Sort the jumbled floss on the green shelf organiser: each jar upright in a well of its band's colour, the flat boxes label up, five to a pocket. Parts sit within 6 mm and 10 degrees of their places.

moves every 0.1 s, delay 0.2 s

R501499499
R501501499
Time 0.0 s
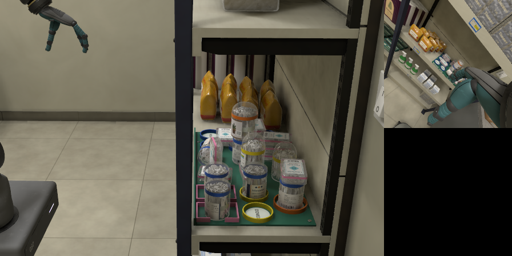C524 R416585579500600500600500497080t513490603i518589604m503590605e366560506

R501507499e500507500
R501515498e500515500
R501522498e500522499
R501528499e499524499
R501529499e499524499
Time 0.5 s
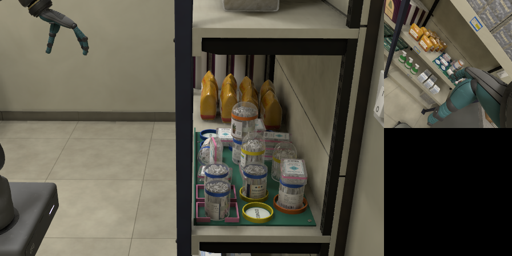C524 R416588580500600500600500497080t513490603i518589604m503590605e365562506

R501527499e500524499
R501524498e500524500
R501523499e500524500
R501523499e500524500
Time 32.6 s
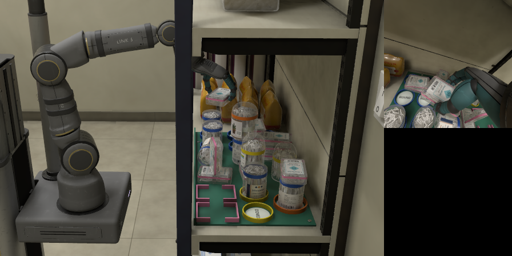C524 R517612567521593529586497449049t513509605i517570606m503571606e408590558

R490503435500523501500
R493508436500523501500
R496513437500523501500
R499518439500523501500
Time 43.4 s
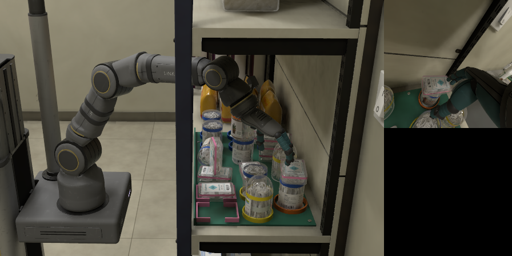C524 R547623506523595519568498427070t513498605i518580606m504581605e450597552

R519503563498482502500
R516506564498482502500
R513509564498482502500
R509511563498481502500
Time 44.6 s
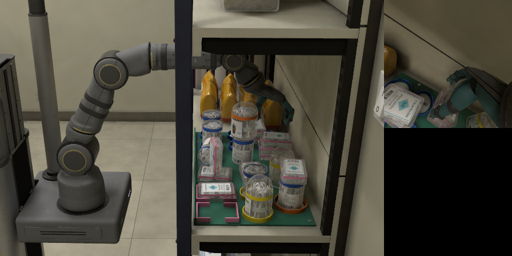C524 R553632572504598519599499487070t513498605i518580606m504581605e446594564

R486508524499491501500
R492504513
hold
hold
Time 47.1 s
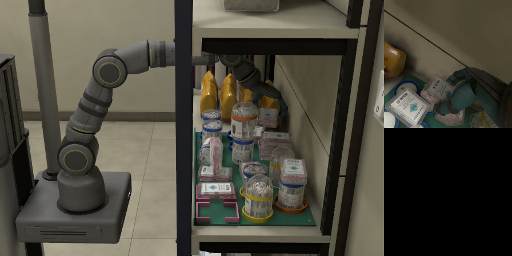C524 R554629569504598517596501473049t513508605i518569605m504570606e450596564

R499490442500523500500
R490493443500523500500
R480496446500523500500
R472498447500523500500
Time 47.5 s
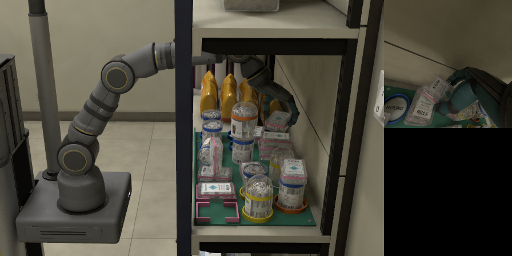C524 R556624548509598515584501446049t513508605i518569605m504570606e453598562

R464499450500523500500
R458501451500523500500
R455503453500523500500
R453506454500523500500
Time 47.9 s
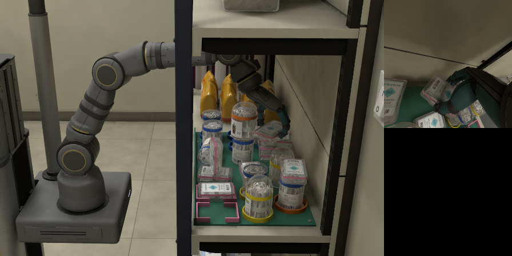C524 R547624531512598513568501427049t513508605i518569605m504570606e447595561

R453509455499522500500
R455514456499522501500
R459520457500523501500
R465526458500523501500
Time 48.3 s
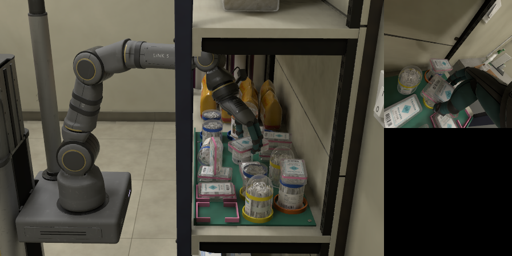C524 R530626514516598509544501410049t513508605i518569605m504570606e436591560

R473532461500522501500
R481536464499520501500
R489536469499517501500
R496531475499513500500
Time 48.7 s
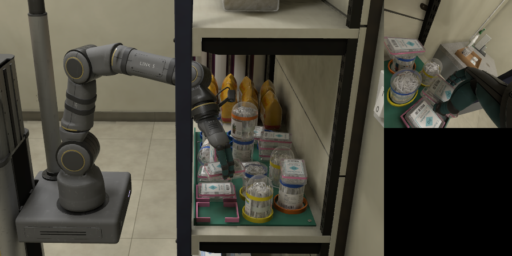C524 R516634499517598504517501402049t513508605i518569605m504570606e432590559

R499519484500508500500
R500509493500504500500
hold
hold
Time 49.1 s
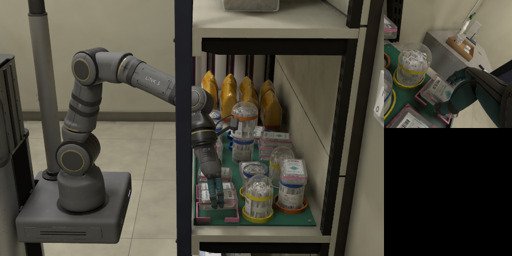C524 R513646489517598500499500400049t513508605i518569605m504570606e437592558

R501499500
hold
R501502500
R500505500499500499500
R500510500
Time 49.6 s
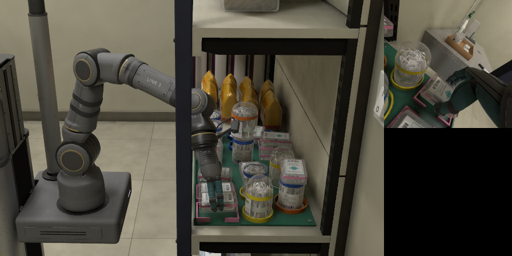C524 R513646489517598500498500400049t513508605i518569605m504570606e438592558

R500512500
R501511500
R500509500
hold
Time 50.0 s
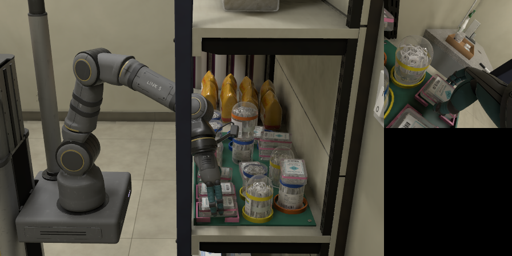C524 R513650489518598499498499400049t513508605i518569605m504570606e438592558

hold
hold
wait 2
R501501499t500507500i500496500m500497499
Rt501500500i500499500m500499500
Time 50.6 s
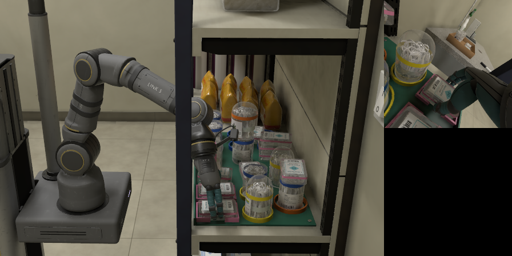C524 R513652489518598499498499400049t513508605i518569605m504570606e438592558

Rt500499500i500501500m500501500
R500500500t500499500i500502500m500502500
R500497500t500499500i500503500m500503500
R500493501500500499500t500498500i500503500m500503500
R500482503501499495500t500492500i500508500m500508500
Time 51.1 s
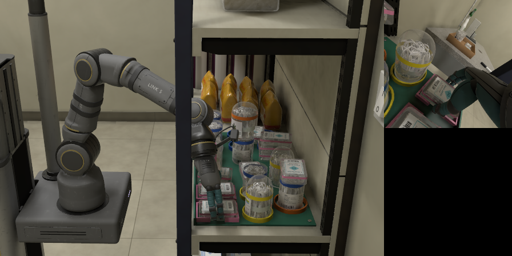C524 R513652489518598499498499400053t513505605i518571605m504572605e438592558

R499472507501498491500t500493500i500508500
R498464515501497486500i500506500
R498461524502497483500
R498461533502497480500
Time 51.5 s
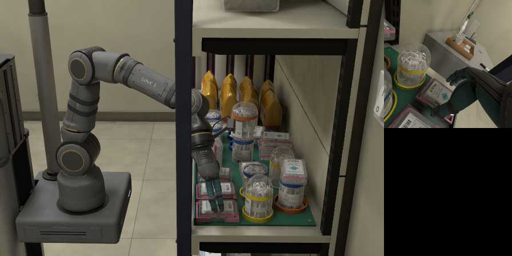C524 R513645490525597500500500400067t513499605i518579605m504579606e435591558

R497463539502496479500
R497468544502496478500
R497474548502496478500
R497483550502496479500e455509503
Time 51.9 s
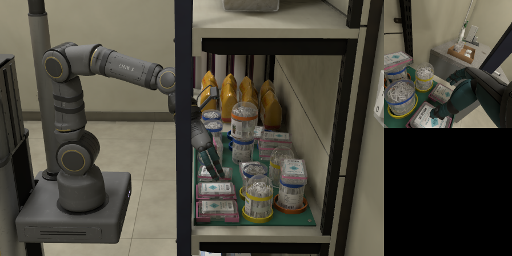C524 R513630503549587503504501400069t513498605i518580605m504580605e418589560

R497491550502496481500
R498499545501496484500
R498504537501497487500
R499504523501498492500
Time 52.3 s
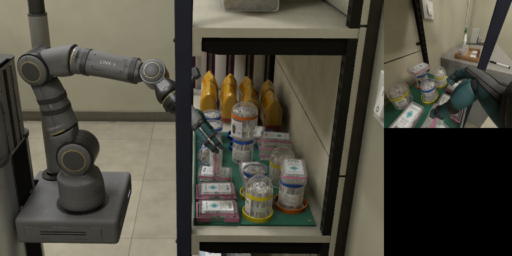C524 R513624521570571507509501400069t513498605i518580605m504580605e401592562

hold
R501501502500500499500
hold
R501500499
